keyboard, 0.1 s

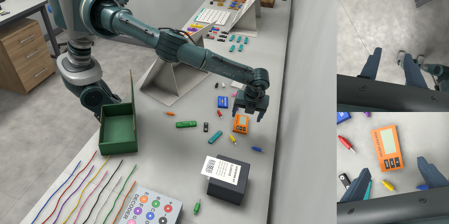R 305 675 707, 6 98 21, 95 1 -30, 84. L -282 609 1550, 12 99 9, 55 1 -84, 40. Base. Camera 1558, 0 68 73, 100 0 0

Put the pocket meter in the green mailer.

R> a1 f7 w4
